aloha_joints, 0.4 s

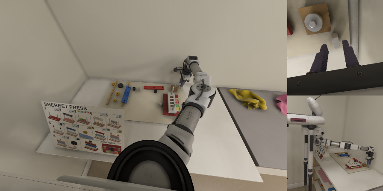R joints 38 88 -101 38 -81 78 -97, 915 -236 869, 7 1 -100, 99 9 7, 31. Torso joints 674. Base. Head 7 50. Camera 246 9 1461, 64 8 -77, 12 -99 0
[0.669, 1.542, -1.766, 0.655, -1.421, 1.362, -1.686, 0.28, 0.674, 0.000, 0.000, 0.000, 0.122, 0.871]

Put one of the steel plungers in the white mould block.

[0.665, 1.535, -1.769, 0.649, -1.424, 1.353, -1.686, 0.28, 0.674, 0.000, 0.000, 0.000, 0.121, 0.871]
